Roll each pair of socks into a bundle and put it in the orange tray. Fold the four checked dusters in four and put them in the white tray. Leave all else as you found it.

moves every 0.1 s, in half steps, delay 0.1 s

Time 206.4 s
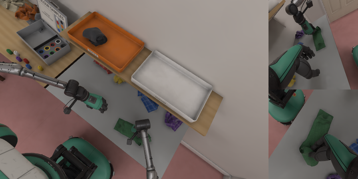C566 R538732271551576460441565547000t516536626i521553626m502551626r488547622l473549609e538675199 L471708308500600500404500528049t515485624i521421626m504421626r487420622l473418609e371628324

R486512512495482493500
R492508506498490497500
hold
hold
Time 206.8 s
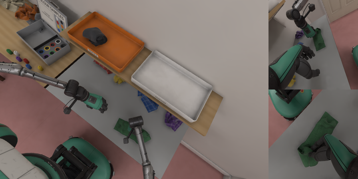C566 R536734273560572465438570536000t516536626i521553626m502550626r488547622l473549609e537677203 L471708308500600500404500528049t515485624i521421626m504421626r487420622l473418609e371628324

hold
hold
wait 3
R497500502502498503500
R491500504505498507500
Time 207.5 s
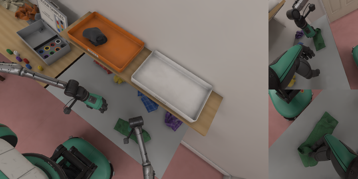C566 R536734273560572465438570536000t516536626i521553626m502550626r488547622l473549609e537677203 L471708308500600500404500528049t515485624i521421626m504421626r487420622l473418609e371628324

R489500505504498509500
R491498504503498508500
R495498503503498505500
hold
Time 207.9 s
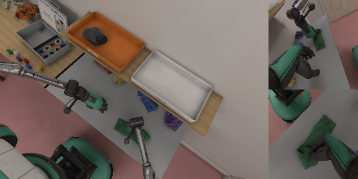C566 R534734274557576468434565537000t516537626i521553626m502550626r488547622l473549609e537677202 L471708308500600500404500528049t515485624i521421626m504421626r487420622l473418609e371628324

hold
hold
R498500501503500505500t505546474i497474487m503487492r500502500l499502500
R497498502505500511500t502527488i499491496m502498496r499508500l499507501e505494489
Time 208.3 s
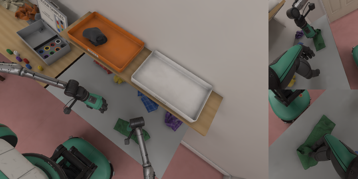C566 R534734275556577469433564538000t516537626i521553626m502551626r488547622l473549609e537677202 L471708308500600500404500528049t515485624i521421626m504421626r487420622l473418609e371628324

R496498501506500513500t499499497i500508499m501513500r499518500l498516501
R497498500508500514500t498487499i499515499m500514499r500520500l499517500
R497500500508500514500t498483499i499515498m501516499l501514499
R497500502508500514500t499486500m500509499r501507500
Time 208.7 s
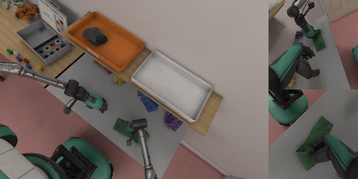C566 R533734275549583473428556541011t516535624i521561626m504561626r487563622l471563610e538676199 L471708308500600500404500528049t515485624i521421626m504421626r487420622l473418609e371628324

R497500502506500513500t500496500i500503500m500504500l501505500
R498498501506500513500
R497498500508500514500i500498500m500499500
R496500501508498514500t500501500
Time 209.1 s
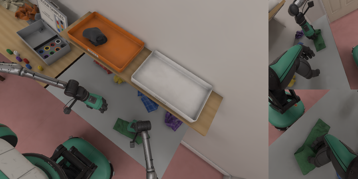C566 R532735276541588477423547543033t515523624i521571625m504570625r488570622l472571609e538677197 L471708308500600500404500528049t515485624i521421626m504421626r487420622l473418609e371628324

R495500503508500514500i500499500
R495500503506500513500
R492500503506500513500
R491500504508500514500
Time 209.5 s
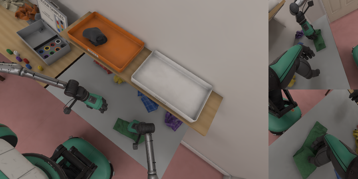C566 R530735277531594483418535545030t515524624i521569625m504569625r488570622l472572609e538677194 L471708308500600500404500528049t515485624i521421626m504421626r487420622l473418609e371628324

R489500505508500514500
R489502505506500513500
R487502506506500513500
R489502508508500511500
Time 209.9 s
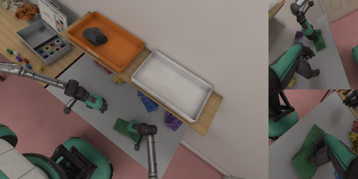C566 R528735278522597487415526547030t515524624i521569625m504569625r488570622l472572609e538679193 L471708308500600500404500528049t515485624i521421626m504421626r487420622l473418609e371628324

R493500505506500508500
hold
hold
hold
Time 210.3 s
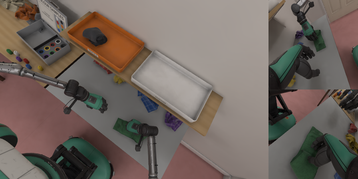C566 R526735279515598492414517548030t515524624i521569625m504569625r488570622l472572609e537679192 L471708308500600500404500528049t515485624i521421626m504421626r487420622l473418609e371628324

R497488500503500508500t500494500i500506500m500506500r500506500l500506500
R497472500508502514500i500507500m500507500r500507500l500507500
R502462496511504519500
R507458493514504524500
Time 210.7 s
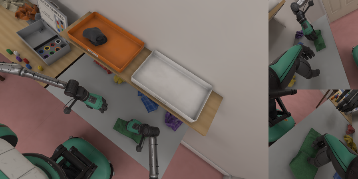C566 R525733279510599494413512549039t515520624i521574625m504574625r488574622l472577610e538679191 L471708308500600500404500528049t515485624i521421626m504421626r487420622l473418609e371628324

R515462487516508526500t500499500
R527468479514514524500
R532474473514516524500
R534476471516516523500e500482448
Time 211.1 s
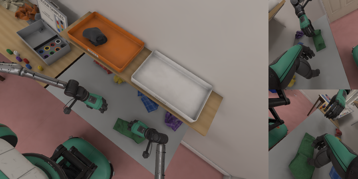C566 R528724277493600505417491554043t515518624i521576625m504576625r488577622l472579609e538678183 L471708308500600500404500528049t515485624i521421626m504421626r487420622l473418609e371628324

R530480474513514518500
R523484481509512513500
R513490491506506508500
hold
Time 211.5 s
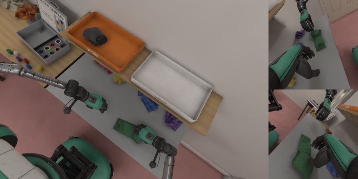C566 R534720272480597517425474561043t515518624i521576625m504576625r488577622l472579609e538674173 L471708308500600500404500528049t515485624i521421626m504421626r487420622l473418609e371628324

hold
hold
hold
R507508495502508503500t500501500r500499500l500499500
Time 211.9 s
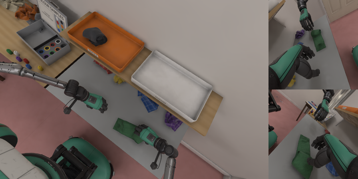C566 R534719272479596518426472561043t515518624i521576625m504576625r488577622l472579609e538674173 L471708308500600500404500528049t515485624i521421626m504421626r487420622l473418609e371628324

R513514491505516507500i500499500m500499500
R520520486509522509500
R523524484510524510500
R521530485510524510500
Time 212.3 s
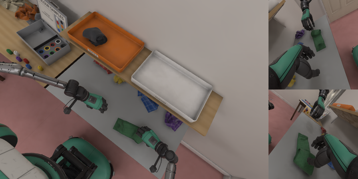C566 R538723270477594525436466569042t515519624i521575625m504576625r488576622l472578609e537674168 L471708308500600500404500528049t515485624i521421626m504421626r487420622l473418609e371628324

R518532487509522509500
R511534492505516504500
R504536495503510500500
R500532497
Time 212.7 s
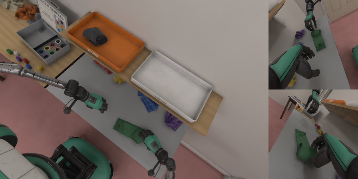C566 R541730268476591533448459575042t515519624i521575625m504575625r488576622l472578609e534674163 L471708308500600500404500528049t515485624i521421626m504421626r487420622l473418609e371628324

R500524500499502498500
R500512500
R500504500
hold
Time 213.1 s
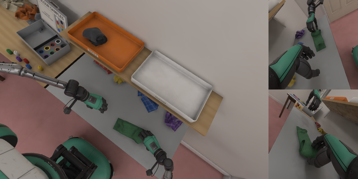C566 R541734267477592533449460576042t515519624i521575625m504575625r488576622l472578609e534676163 L471708308500600500404500528049t515485624i521421626m504421626r487420622l473418609e371628324

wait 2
R498504501
R498508501
R500510500
R500510500
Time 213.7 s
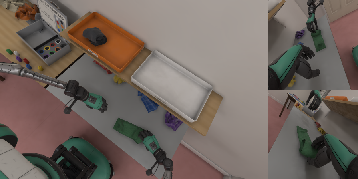C566 R541735268477592533449460576042t515519624i521575625m504575625r488576622l472578609e534677163 L471708308500600500404500528049t515485624i521421626m504421626r487420622l473418609e371628324

R500510500
R500510500
R500512500
R500500500t500499500
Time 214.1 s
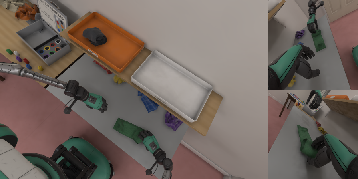C566 R541737268477592533449460576042t515519624i521575625m504575625r488576622l472578609e533678164 L471708308500600500404500528049t515485624i521421626m504421626r487420622l473418609e371628324

hold
hold
hold
hold
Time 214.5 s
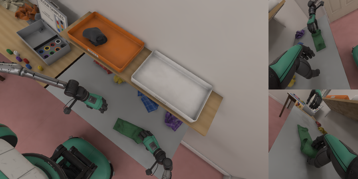C566 R541737268477592533449460576042t515519624i521575625m504575625r488576622l472578609e533678164 L471708308500600500404500528049t515485624i521421626m504421626r487420622l473418609e371628324

hold
Rt500499501r500499500
Rt500504500i500495500m500495500r500494500l500496500
hold
Rt500505500i500495500m500495500r500494500l500496500
Rt500504500i500495500m500495500r500494500l500496500
Rt500504500i500495500m500495500r500494500l500495500
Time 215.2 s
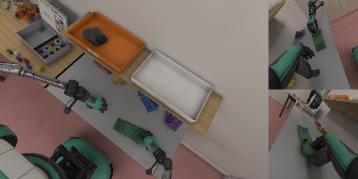C566 R541738268477592533449460576033t515522624i521571625m504571625r488570622l472574609e533678164 L471708308500600500404500528049t515485624i521421626m504421626r487420622l473418609e371628324

Rt500504500i500495500m500495500r500494500l500495500
Rt500504500i500494500m500495500r500494500l500495500
Rt500504500i500494500m500495500r500494500l500494500
Rt500504500i500494500m500495500r500494499l500494500
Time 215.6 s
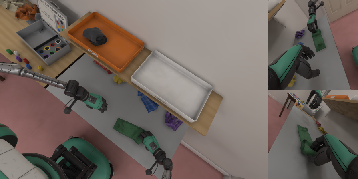C566 R541738268477592533449460576023t515527624i521565626m504565625r488562622l472568609e533678164 L471708308500600500404500528049t515485624i521421626m504421626r487420622l473418609e371628324

Rt499505500i500494500m500495500r500494499l501494500
Rt499505500i500493500m500495500r500494500l501494500
Rt500506500i500493499m500495500r500495500l500494500
Rt500507500i500491499m500495500r500495500l500494500
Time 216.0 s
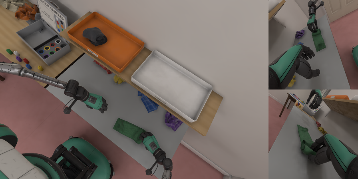C566 R541737268477592533449460576014t515530625i521559626m504559625r488555622l473560610e533678164 L471708308500600500404500528049t515485624i521421626m504421626r487420622l473418609e371628324

Rt500508500i500491499m500494500r500494500l500494500
Rt500504499i500491498m500494499r500494500l500494500
Ri500496498m500493499l500494500
Rm500492499r500497499
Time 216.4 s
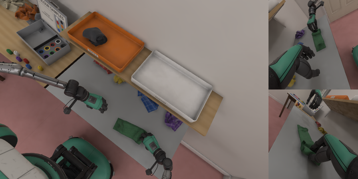C566 R541737268477592533449460576009t515530626i521554627m504555627r487550623l472552610e533678164 L471708308500600500404500528049t515485624i521421626m504421626r487420622l473418609e371628324

Rt500510498i500498499m500497499
Rt502528491i499487495m501495496
Rt504544481i497479490m501491493
Rt507552472i496474486m502487492
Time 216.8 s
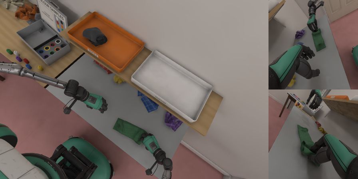C566 R541737268477592533449460576008t515528626i521551626m503552627r487548622l472549610e533678164 L471708308500600500404500528049t515485624i521421626m504421626r487420622l473418609e371628324

hold
R499502498t506548473
Rt506548473i496471485
R500502500
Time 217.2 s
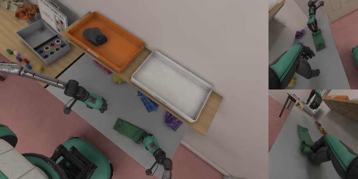C566 R541737268477592533449460576004t515533625i522553627m501552626r487549623l472548610e533678164 L471708308500600500404500528049t515485624i521421626m504421626r487420622l473418609e371628324

R500504500
hold
hold
R500504500
hold
R500504500
hold
R500506500
hold
hold
R500506500
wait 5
R498502501493500497500
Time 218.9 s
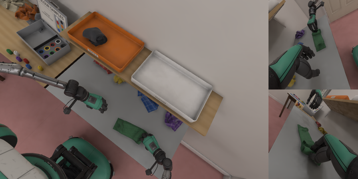C566 R541738268477591534449460576004t515533625i521553627m501552626r487549623l472548610e533678164 L471708308500600500404500528049t515485624i521421626m504421626r487420622l473418609e371628324

R495496503487498492500
R495490506481496487500
R493486507477496484500
R493482507476496483500
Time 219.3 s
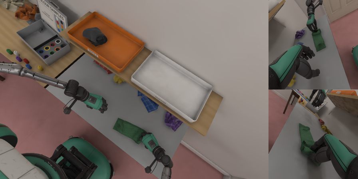C566 R540737268483596523445472578004t515533625i521553626m501552626r487549623l472548610e534676165 L471708308500600500404500528049t515485624i521421626m504421626r487420622l473418609e371628324

R493480507476496483500
R491482509477496482500
R491484509476494480500
R491484509476494480500
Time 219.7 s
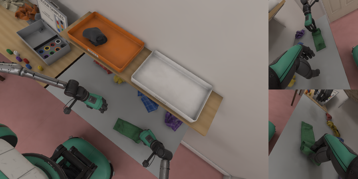C566 R539733269496600505440493580004t515533625i521553626m501552625r487549623l472548610e537674169 L471708308500600500404500528049t515485624i521421626m504421626r487420622l473418609e371628324

R490484510477494482500
R489486508479492481500
R489486508479492481500
R489488508477492482500
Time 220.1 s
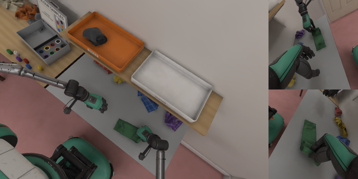C566 R538730270511599488436516575004t515534625i521553626m501552626r487549623l472548610e539674177 L471708308500600500404500528049t515485624i521421626m504421626r487420622l473418609e371628324

R490488510477492482500
R488490511479492481500
R485492510481492479500
R481492511481490479500
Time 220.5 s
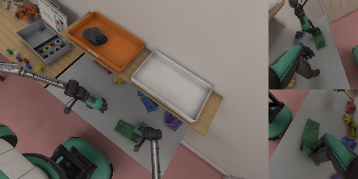C566 R536728272525593474436537567004t515534625i521553626m501552625r487549623l472548610e539675186 L471708308500600500404500528049t515485624i521421626m504421626r487420622l473418609e371628324

R478494510481488479500
R478498513481488479500
R478498513482488478500e495496552
R475500513483486480500
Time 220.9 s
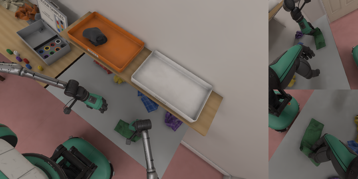C566 R532727274542583464438555555004t516533625i521553626m501552625r487549623l472548610e539675197 L471708308500600500404500528049t515485624i521421626m504421626r487420622l473418609e371628324

R470502513486486483500
R469504515491484487500
R467508516493482490500
R466510514494482492500
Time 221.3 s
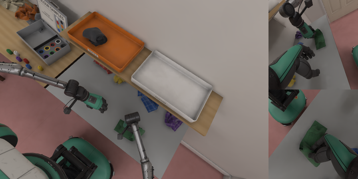C566 R526727277555574462439567542004t516534625i521553626m501552625r487549622l472548610e537675207 L471708308500600500404500528049t515485624i521421626m504421626r487420622l473418609e371628324

R466512514495484493500
R468516513497486495500
R469518512499488498500
R474516511500490500500
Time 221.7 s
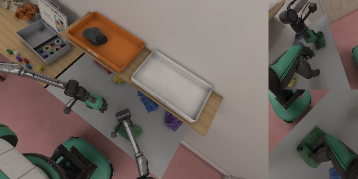C566 R520730281563570466438571533004t516534625i521553626m501552625r487548622l472548610e534677213 L471708308500600500404500528049t515485624i521421626m504421626r487420622l473418609e371628324

R481512508500492500500
R490506502
R496502501
hold
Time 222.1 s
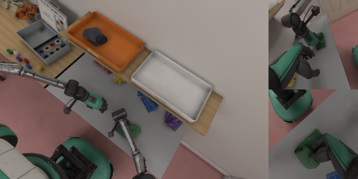C566 R516732282564571469436571530004t517534625i521553626m501552625r487548622l472548610e532679216 L471708308500600500404500528049t515485624i521421626m504421626r487420622l473418609e371628324

hold
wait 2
R500502500502500503500
R498506501503500505500
R496506501502498506500
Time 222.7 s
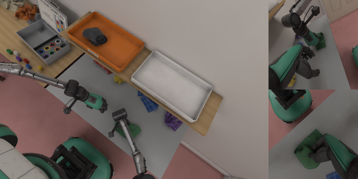C566 R516733282563571470436570531004t517534625i521553626m501552625r487548622l472548610e532679215 L471708308500600500404500528049t515485624i521421626m504421626r487420622l473418609e371628324

R494506502502498506500
hold
R500500500501500502500
hold
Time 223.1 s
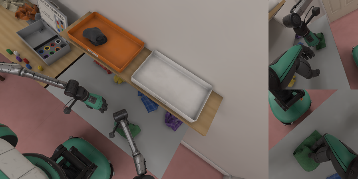C566 R515734283561574471433567531003t517534625i521553626m501552625r487548622l472548610e532680214 L471708308500600500404500528049t515485624i521421626m504421626r487420622l473418609e371628324

hold
R498498501503500505500t505546474m504487493l500501500
R497498502506500513500t503535484i498481492m503493496r500504500l499505500
R497498502508502514500t500510495i500503499m503508499r500511500l498516501
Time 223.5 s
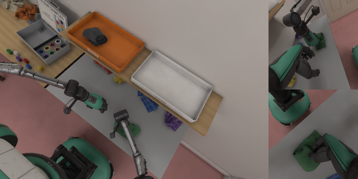C566 R515734283559576472432565532003t517534625i521553626m501552625r487548622l472549610e533680214 L471708308500600500404500528049t515485624i521421626m504421626r487420622l473418609e371628324

R497498500506502515500t498491499i500514499m502517500r499520500l500522500
R497498500506500515500t498488499i499517499m502516499r501515499
R497498502508500514500t498486500i499515498m501513500r501509499l501508499
R497498502508502514500t499493500i499507499m501505500r501505499l501504499
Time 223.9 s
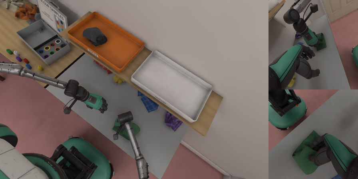C566 R514734283549584477424554536027t515526624i521568626m504569625r487567622l472570610e534680210 L471708308500600500404500528049t515485624i521421626m504421626r487420622l473418609e371628324

R497498502506500515500t500498500i500501499m500500501
R497498502506500515500t500501500i500498500m500498500r500502500
R497498502506502513500
R496498501506502513500i500499501
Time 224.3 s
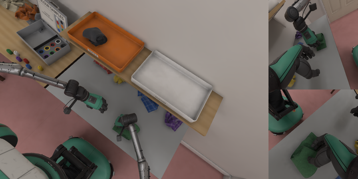C566 R513734284539590481419544539033t515522624i521571625m504571625r488571621l472573609e534681207 L471708308500600500404500528049t515485624i521421626m504421626r487420622l473418609e371628324

R494500502508500514500
R492500503508500514500
R492498503506500515500
R492498503506500515500
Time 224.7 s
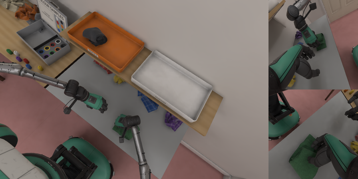C566 R511734285531594485416534542033t515523624i521570626m504570625r488571621l472573609e535682204 L471708308500600500404500528049t515485624i521421626m504421626r487420622l473418609e371628324

R493498505508500514500
hold
hold
hold
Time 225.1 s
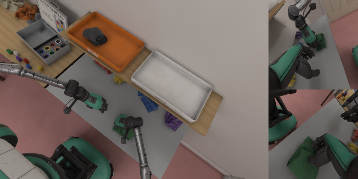C566 R510734286522597489413524543032t515523624i521570626m504570625r488571621l472573609e534683202 L471708308500600500404500528049t515485624i521421626m504421626r487420622l473418609e371628324

R500490500503500508500t500497500i500503499m500504500r500504500l500503500
R500480500506500515500t500491500i500509499m500509500r500509500l500509500
R500470497510502522500i500510500m500509500r500509500l500509500
R500464497513502525500r500506500e508492473
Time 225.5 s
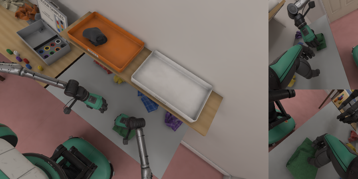C566 R509731286515599493412516544044t514518624i521576625m504576625r488577621l472579609e535683200 L471708308500600500404500528049t515485624i521421626m504421626r487420622l473418609e371628324

R508466494514502527500
R518468490515504529500
R526472482512508528500
R536474478514510527500
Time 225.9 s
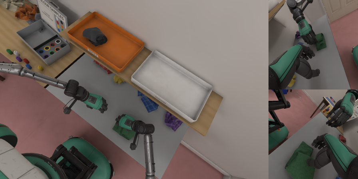C566 R510724285497600502411496546051t515514624i521581625m504580625r488581621l472583609e536682193 L471708308500600500404500528049t515485624i521421626m504421626r487420622l473418609e371628324

R539478475514510527500
R539478475513510525500
R533480477512508521500
R525486483510506515500
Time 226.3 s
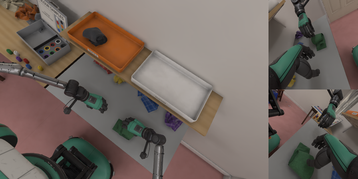C566 R518719280478597514418474551051t515514624i521581625m504580625r488581621l472583609e536681183 L471708308500600500404500528049t515485624i521421626m504421626r487420622l473418609e371628324

R513494491506504508500
hold
R500498500
hold
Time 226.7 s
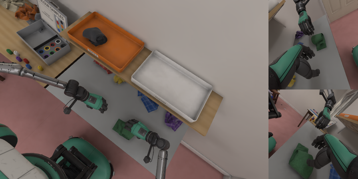C566 R521717278472594520422465552051t515514624i521581625m504580625r488581621l472583609e536681179 L471708308500600500404500528049t515485624i521421626m504421626r487420622l473418609e371628324

R500500500t500497500i500502500m500503500r500503500l500503500
R503510498500504503500t500494500i500505500m500505500r500505500
R507518495501510504500
R510526493503514505500
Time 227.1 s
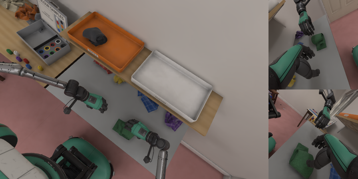C566 R521718278471594520423465553056t514511624i521583625m504583625r488583621l472585609e536681179 L471708308500600500404500528049t515485624i521421626m504421626r487420622l473418609e371628324

R511530492505516507500l501501500
R509534491503514505500
R507536495502512503500l500501500
R503536498501508502500l500501500
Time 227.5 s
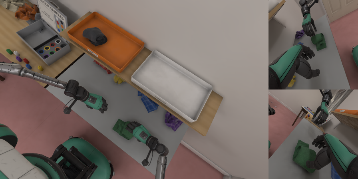C566 R523725277470592526431460561062t514508624i521585625m504585625r488585621l473587609e534683174 L471708308500600500404500528049t515485624i521421626m504421626r487420622l473418609e371628324

R500536500501506502500e497504495
R500530500l500501500e498504497
R500520500502502499500
R499512498
